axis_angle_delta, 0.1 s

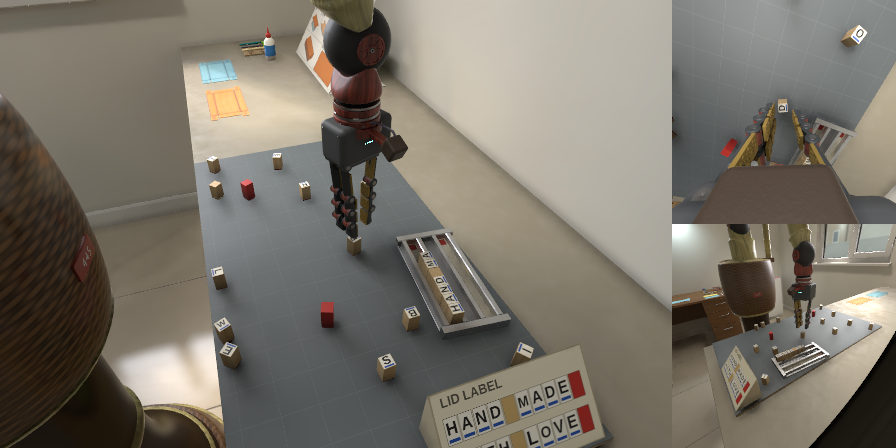R 571 98 90, 1 -1 -100, 90 44 0, 28. Camera 443 -407 522, 14 75 -65, 98 -20 -2

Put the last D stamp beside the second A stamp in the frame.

position: -0.3 0.2 -0.5; rotation: 0.23 0.25 0.94 1.2
